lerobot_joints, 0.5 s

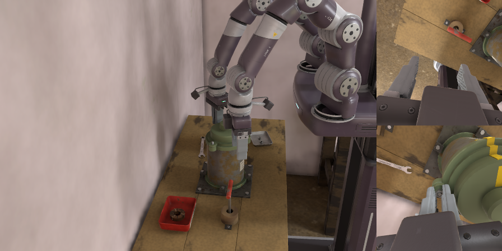R joints -21 34 28 91 0 27 167, 434 -45 967, -1 0 -100, -55 83 0, 12. L joints 24 6 31 110 0 34 -12, 350 319 1075, -1 0 -100, 20 -98 0, 66. Torso joints 819. Base. Camera 355 1351 1728, 12 -87 -48, -99 -11 -5
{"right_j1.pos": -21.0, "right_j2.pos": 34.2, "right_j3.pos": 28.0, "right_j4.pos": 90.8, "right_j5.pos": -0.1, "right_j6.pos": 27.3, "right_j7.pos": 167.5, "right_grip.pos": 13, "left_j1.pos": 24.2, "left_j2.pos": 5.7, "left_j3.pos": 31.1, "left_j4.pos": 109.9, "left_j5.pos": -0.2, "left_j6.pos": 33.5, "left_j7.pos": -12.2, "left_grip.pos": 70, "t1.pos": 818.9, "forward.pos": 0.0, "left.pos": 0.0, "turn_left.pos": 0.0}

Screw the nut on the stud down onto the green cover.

{"right_j1.pos": -21.0, "right_j2.pos": 34.3, "right_j3.pos": 27.9, "right_j4.pos": 90.6, "right_j5.pos": 0.0, "right_j6.pos": 27.5, "right_j7.pos": 158.8, "right_grip.pos": 29, "left_j1.pos": 24.2, "left_j2.pos": 5.7, "left_j3.pos": 31.1, "left_j4.pos": 109.9, "left_j5.pos": -0.2, "left_j6.pos": 33.5, "left_j7.pos": -12.2, "left_grip.pos": 70, "t1.pos": 818.9, "forward.pos": 0.1, "left.pos": -0.1, "turn_left.pos": 0.0}
